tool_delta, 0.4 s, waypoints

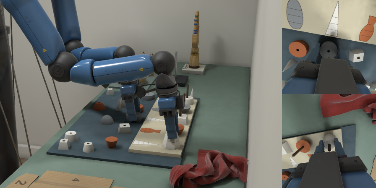R 109 551 1256, 17 98 -4, -22 0 -98, 36. L -15 589 1497, 17 98 -4, -22 0 -98, 59. Base. Camera 1382, 0 32 95, 100 -1 0

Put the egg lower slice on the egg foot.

R500500501500499499516 L500500500500499500494 B500501500
